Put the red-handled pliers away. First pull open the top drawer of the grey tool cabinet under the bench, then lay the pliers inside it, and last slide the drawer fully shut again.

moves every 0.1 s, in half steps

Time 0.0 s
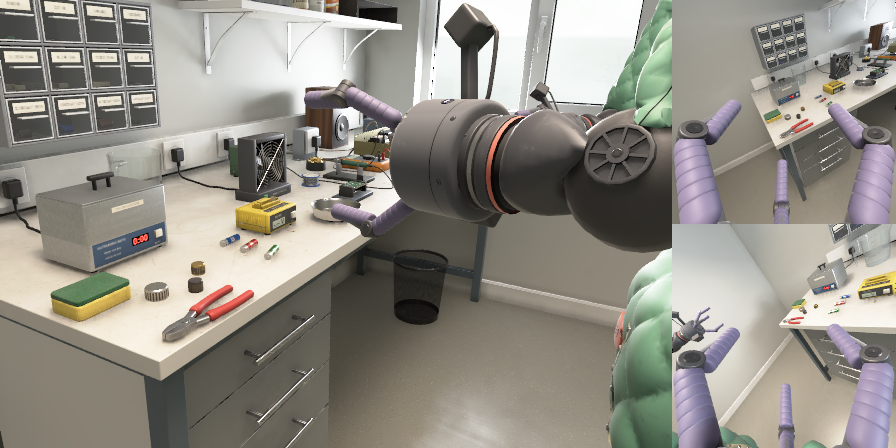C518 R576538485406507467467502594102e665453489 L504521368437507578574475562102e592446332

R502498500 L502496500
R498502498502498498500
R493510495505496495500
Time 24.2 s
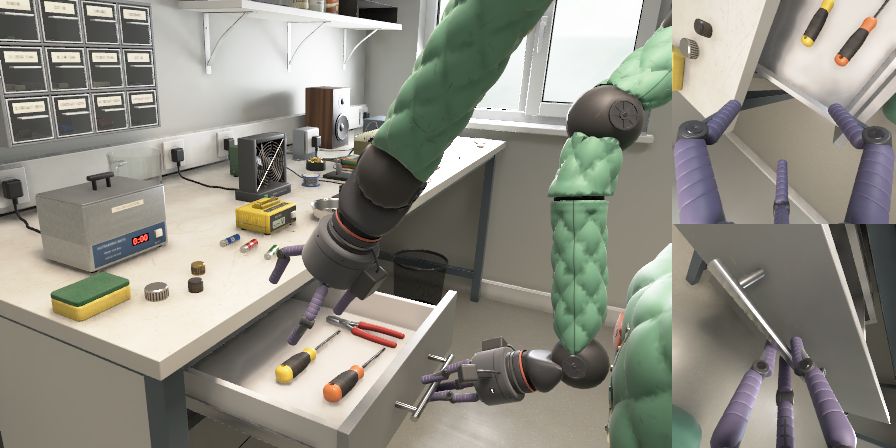C518 R545636442424550542456413524019e598522442 L491585411457586529585526547102e557464357

hold
R485496504
R470496514
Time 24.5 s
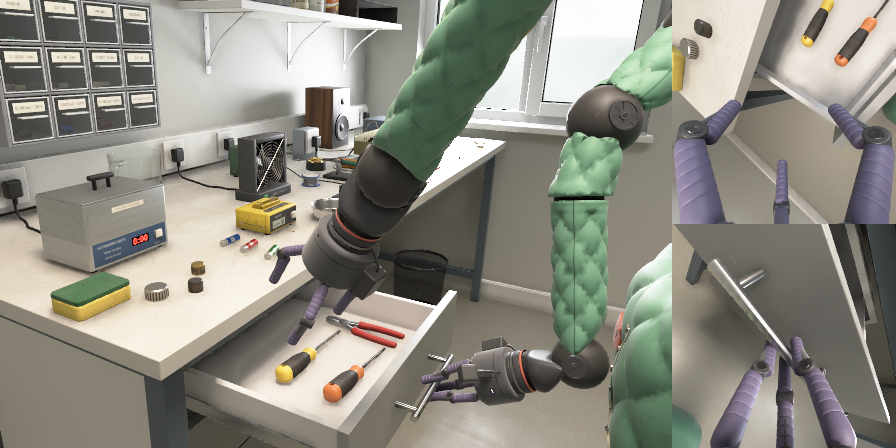C518 R545636442424550542456413524019e598522442 L491585411457586529585526547102e557464357

R440496531
R413496545
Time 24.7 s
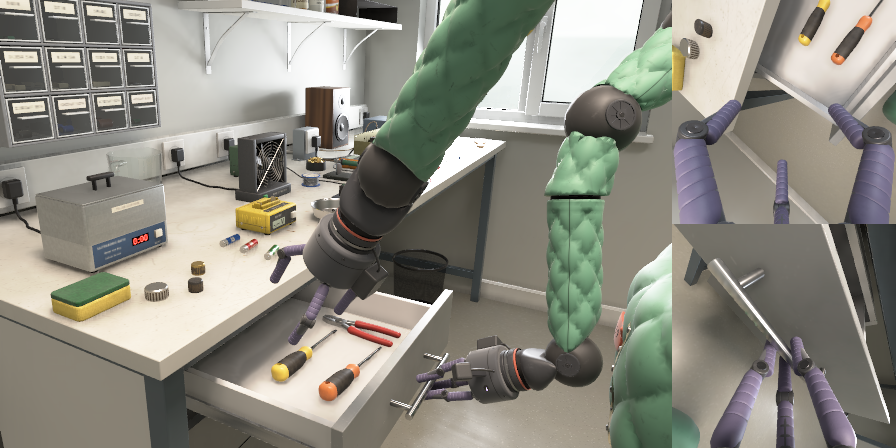C518 R542636443424550542456413524019e597523444 L491585411457586529585526547102e557464357

R396496555
R388496558 L502498500
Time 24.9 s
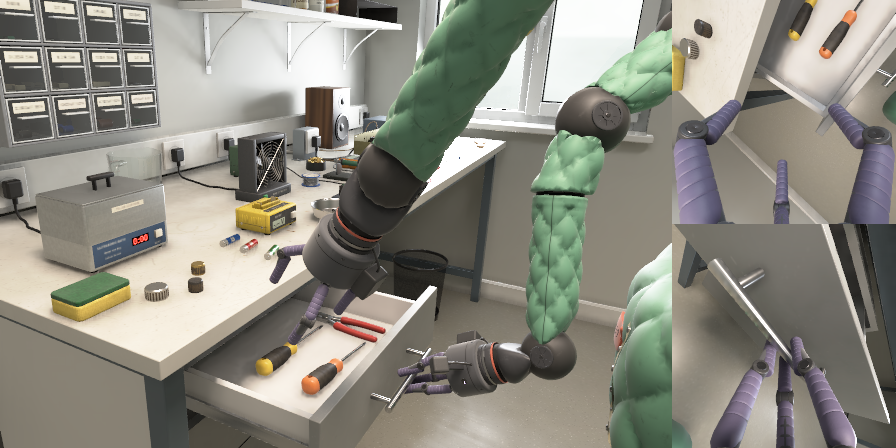C518 R533636448424550542456413524019e596523449 L491585411457586529585526547102e557464358

R387496560
R385496560
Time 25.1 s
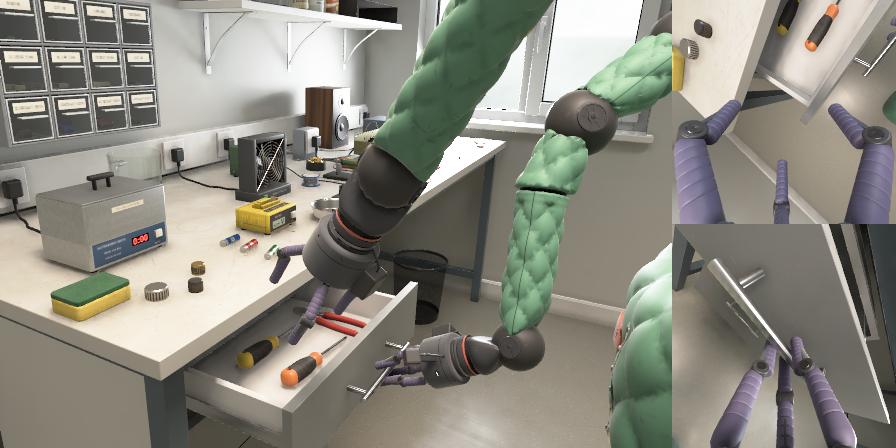C518 R523636453424550542456413524019e593525452 L491585412457586529585526547102e557464358

R385496560
R387496560
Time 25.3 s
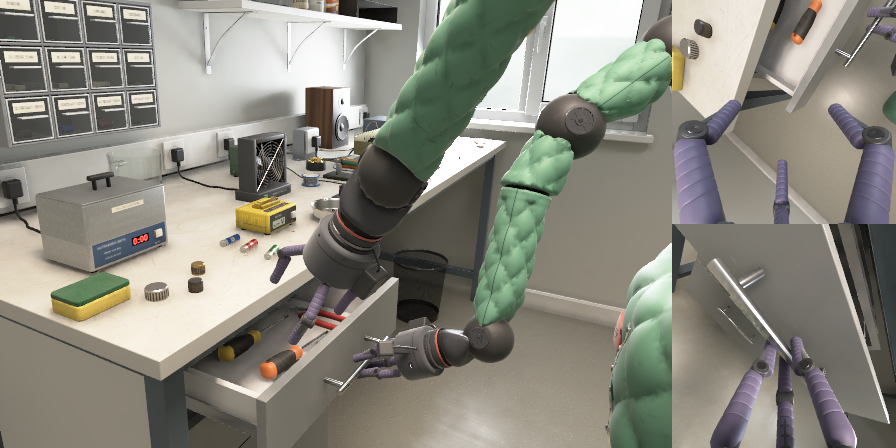C518 R514636459424550542456413524019e591527455 L491585411457586529584526547102e557464357

R387494560
R390494558
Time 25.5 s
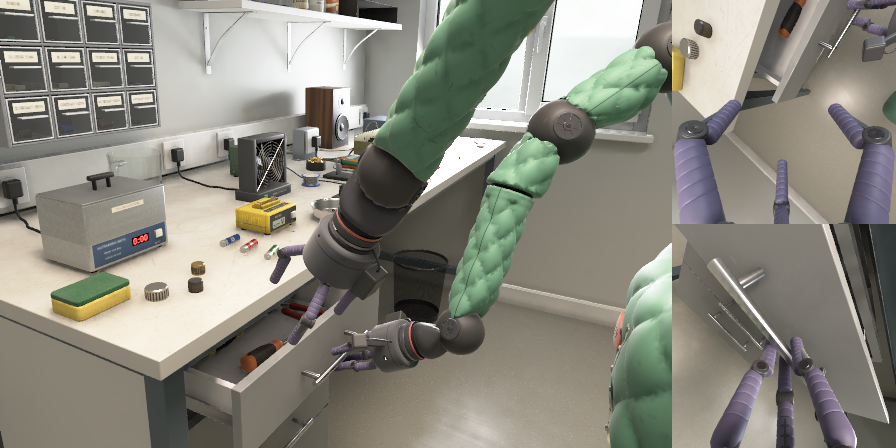C518 R504636464424550542456413524019e589529458 L491585411457586529584526547102e557464357

R396494555
R407494548
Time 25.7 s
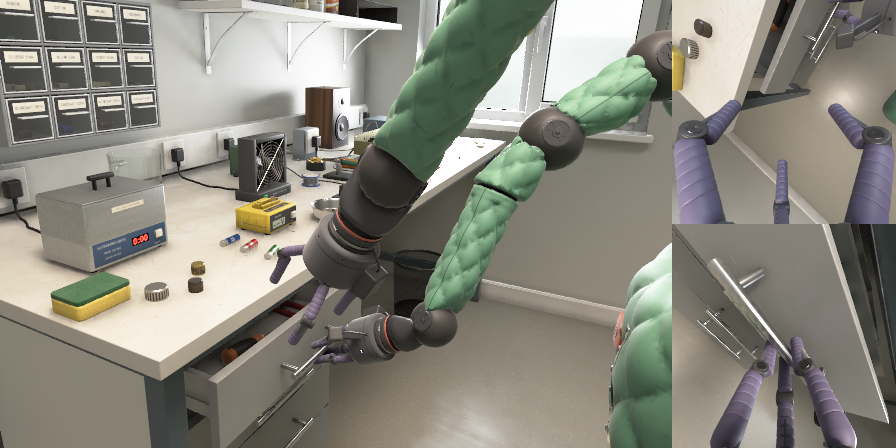C518 R495636469424550542456413524019e586532459 L491585411457586529584526547102e558464357

R427494537
R444494527
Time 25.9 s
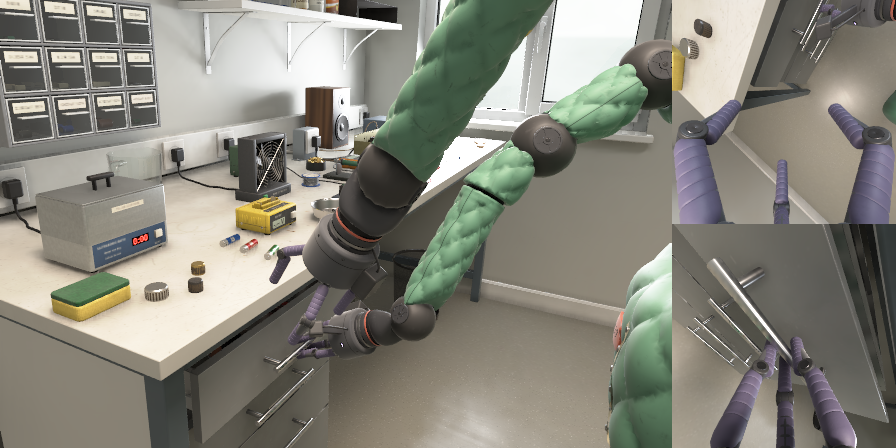C518 R487636473425550542456414524019e584535460 L491585411457586529584526547102e558464357

R459494521
R463494517
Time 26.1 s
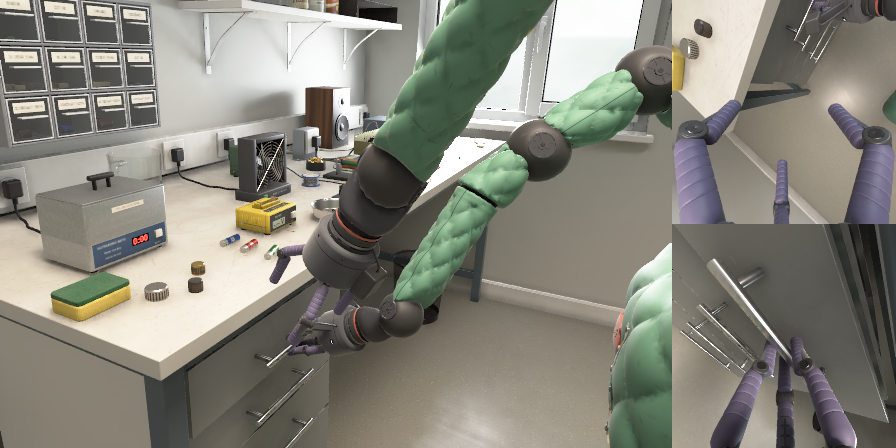C518 R484636475425550542456414524019e583537460 L491585411457586529584526547102e558464357

R466494516
R468494514
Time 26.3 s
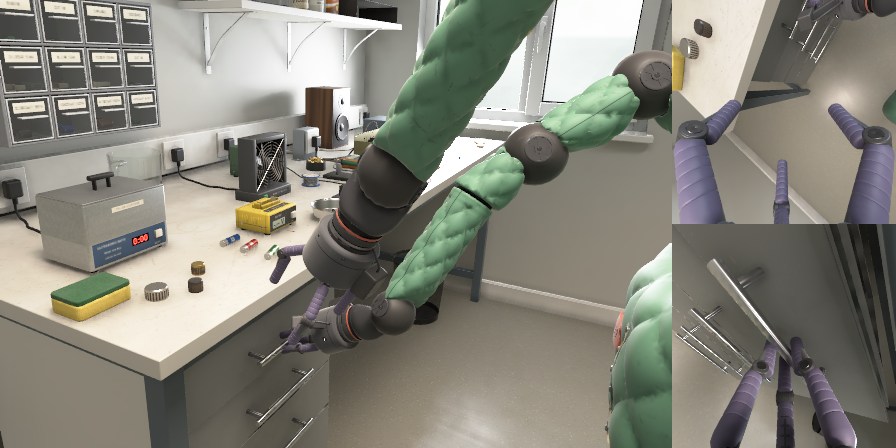C518 R480636477425550542456414524019e582538461 L491585411457586529585526547102e558464357

R483494506
hold
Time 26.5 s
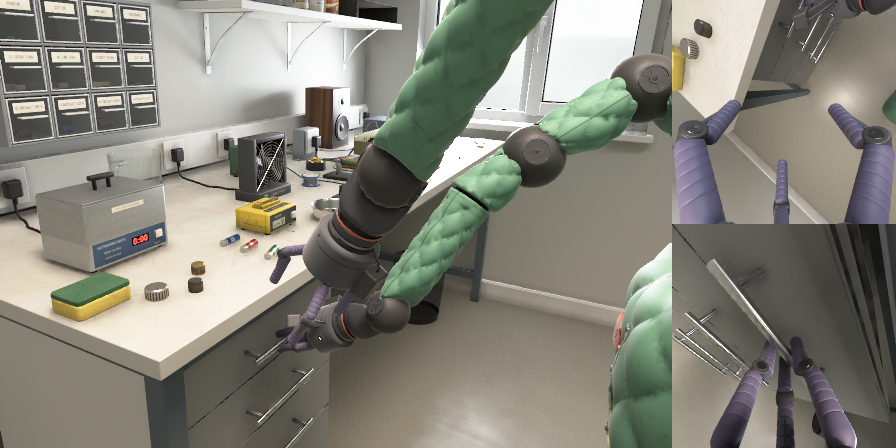C518 R479636477425550542456413524019e582539461 L491585411457586529584526547102e558464357

hold
hold
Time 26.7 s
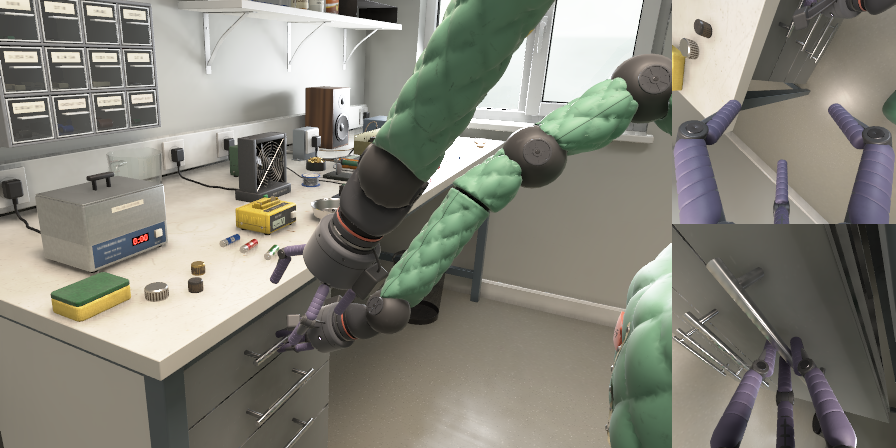C518 R479636477424550542456413524019e582539461 L491585411457586529585526547102e558464357

R492494503500498502524
hold
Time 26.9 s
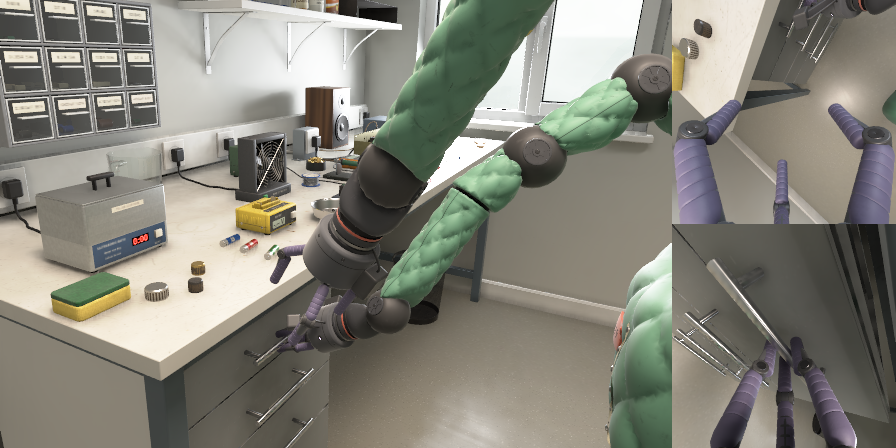C518 R479636477424550542456413524019e582539461 L491585411457586529585526547102e558464357

hold
hold
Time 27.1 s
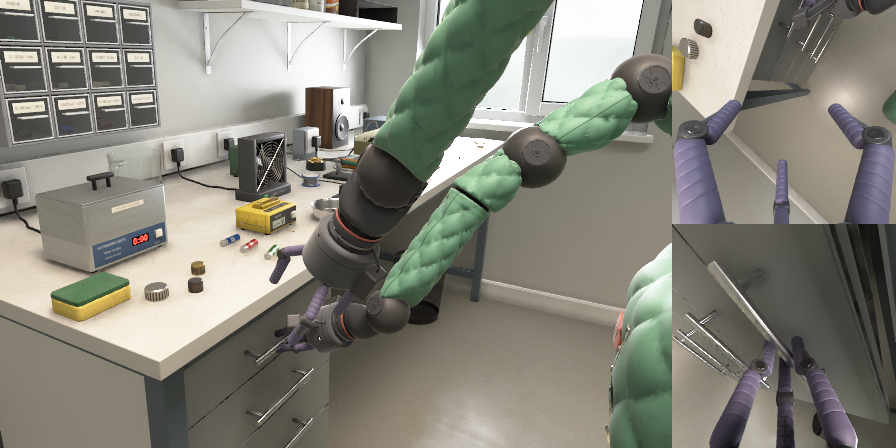C518 R478636477424550542456413524028e582539461 L491585411457586529585526547102e557464357

R494494503
hold
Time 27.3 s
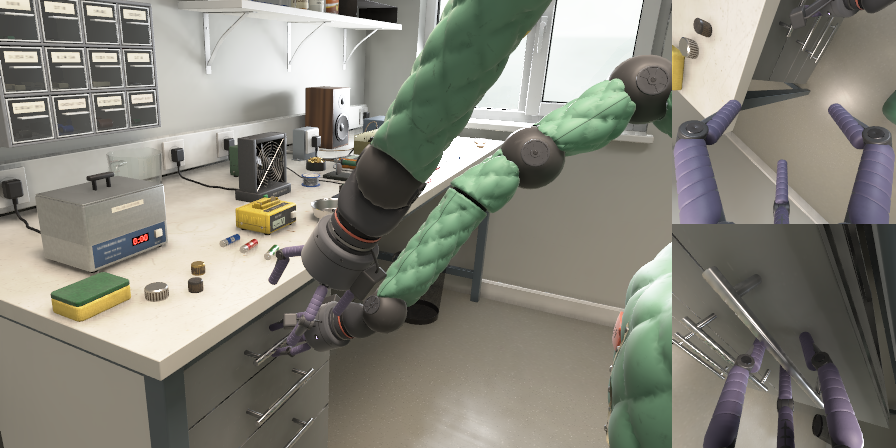C518 R477635477424550542456413524044e581539461 L491585411457586529585526547102e557464357

R504498501 L504496501
hold
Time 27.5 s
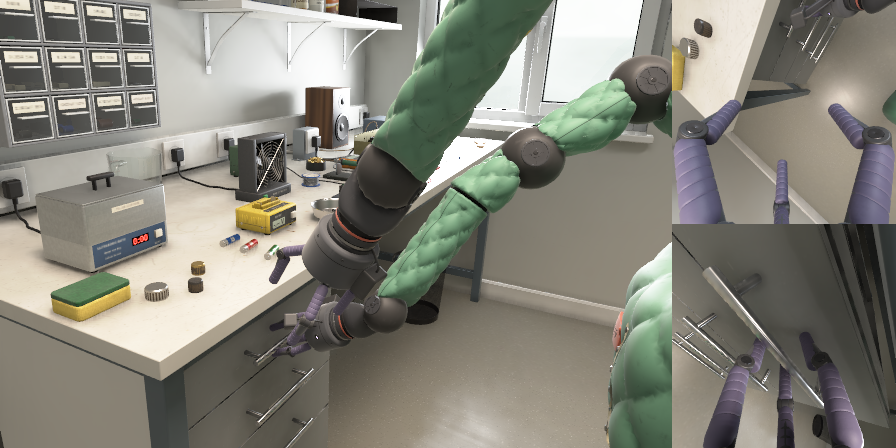C518 R477635477424550542457413524044e581539461 L491585411457586529585526547102e558464357

R510494497
R521484491
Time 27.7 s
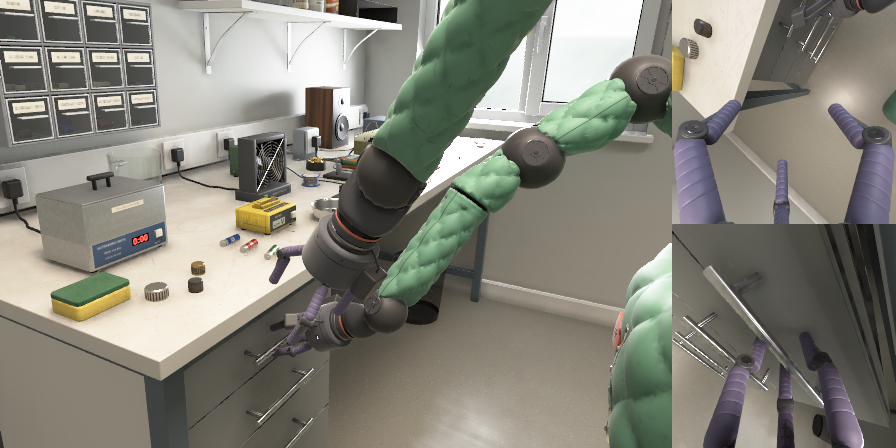C518 R478635477424550542457413524044e582539461 L491585411457586529585526547102e558464357

R541472479500500500515
R559462467
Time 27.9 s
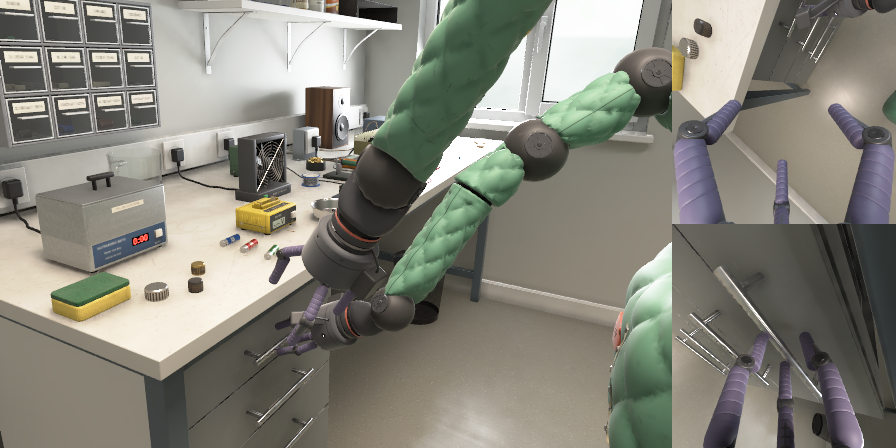C518 R481633475424550541457413524044e582536461 L491585411457586529585526547102e558464357

R580458458500500500540
R595458448500500500540
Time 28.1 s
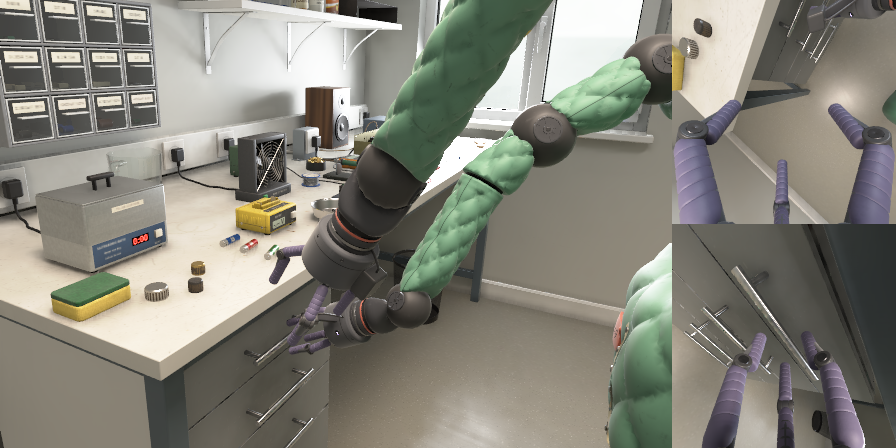C518 R488630472424550541456413524054e584530461 L491585411457586529585526547102e558464357

R606460443500500500540
R606464443500500500540
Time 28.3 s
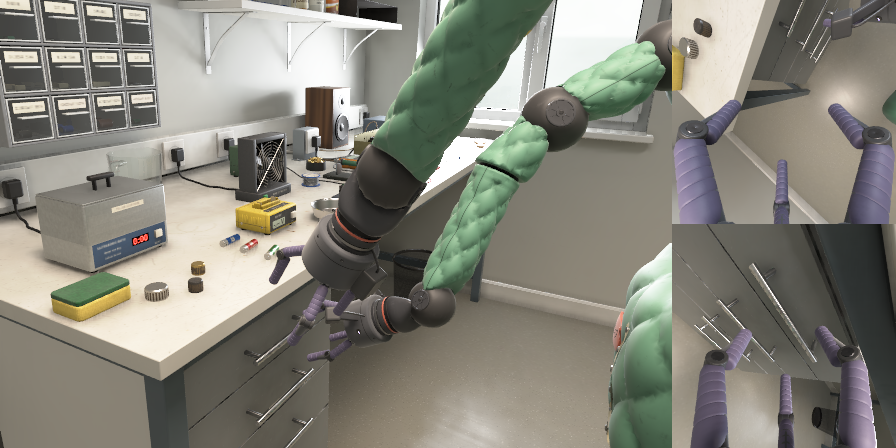C518 R495627468424550541456413524080e587524460 L491585411458586529585526547102e558464357

R593470450
R574478461
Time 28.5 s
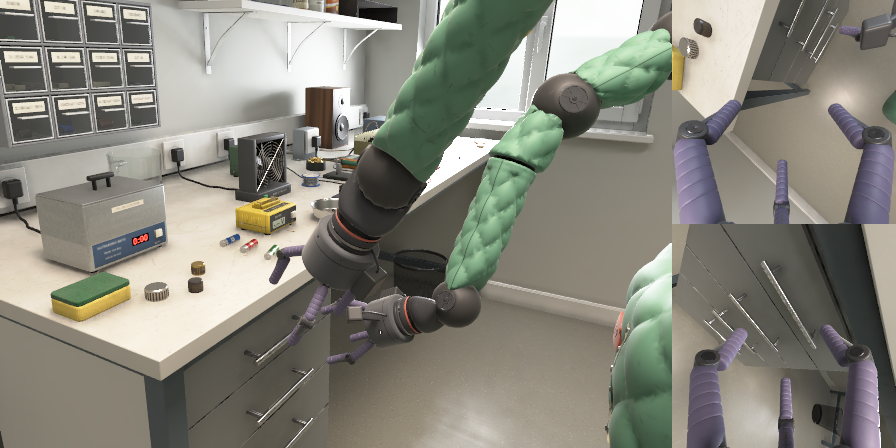C518 R505624462424550541456413524096e590519458 L491585411457586529585526547102e557464357

R550486474
hold
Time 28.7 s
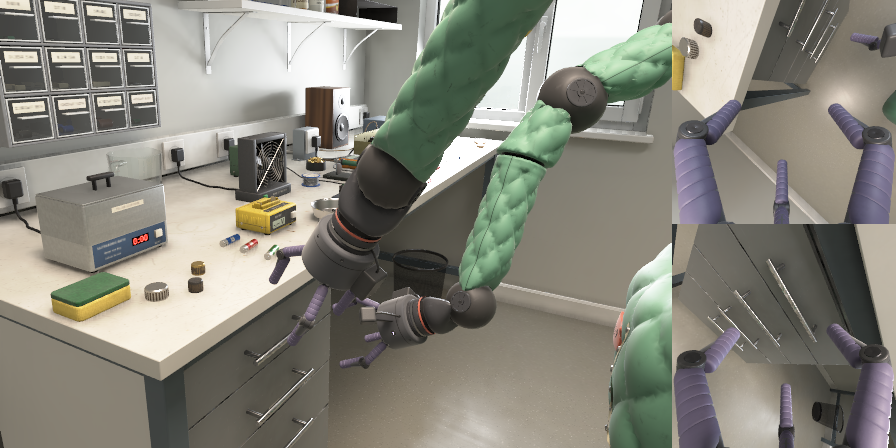C518 R509623460424550541456413524102e592516457 L491585411457586529585526547102e557464357

R511496495
hold
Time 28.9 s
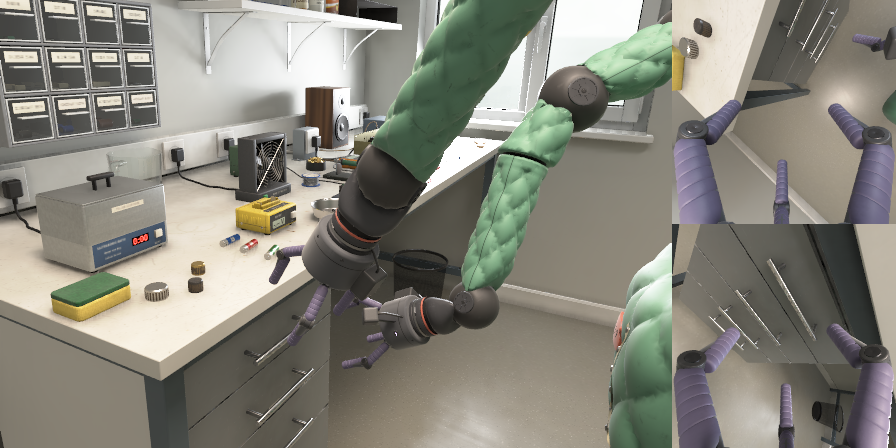C518 R510623460424550541456413524102e592516457 L491585411457586529585526547102e557464357

hold
hold
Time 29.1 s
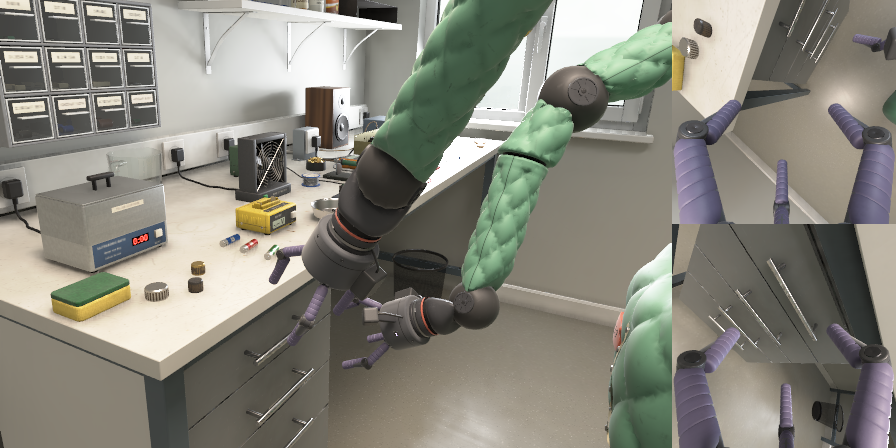C518 R510623460424550541456413524102e592516457 L491585411457586529585526547102e557464357

hold
R502496500
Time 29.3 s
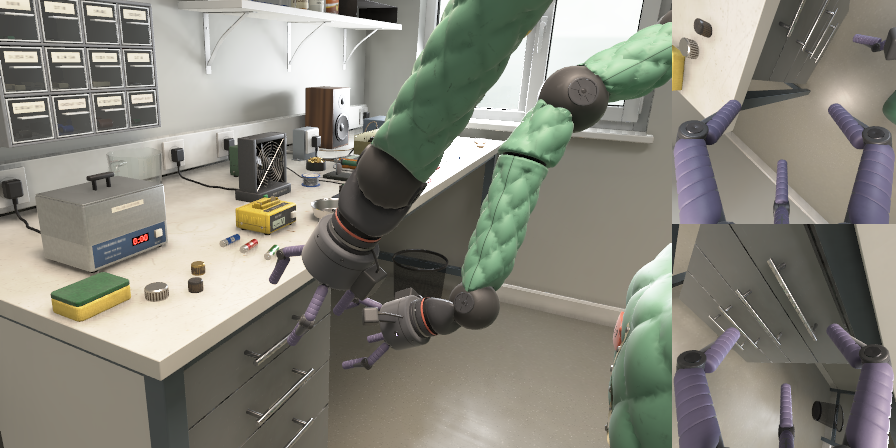C518 R510623460424550541456413524102e592516457 L491585411457586529585526547102e557464357

hold
hold
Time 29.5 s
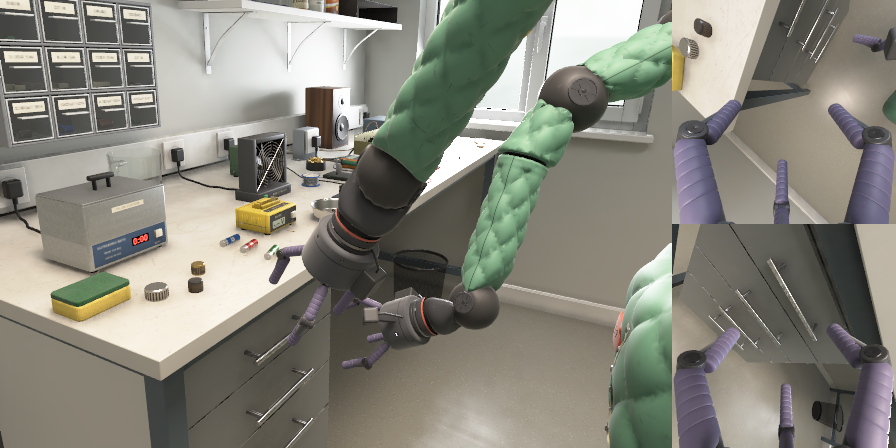C518 R510623460424550541456413524102e592516457 L491585411457586529585526547102e557464357

done
